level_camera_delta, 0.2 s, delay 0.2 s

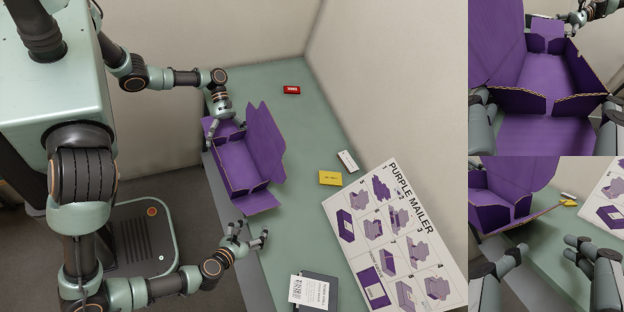R 166 1083 370, 59 38 71, 81 -28 -53, 52, tips 0 -35 146, 12 34 147, -12 34 146. L 95 1096 701, 28 38 -88, -94 -6 -32, 126, tips 0 85 139, 12 -81 143, -12 -71 146. Base. Camera 1136, 8 86 50, 100 -10 0

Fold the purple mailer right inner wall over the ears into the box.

R512482525507506515501t500500500i500500500m500500500 L500500500500500500500t500498501i500500500m500503501 B500500500
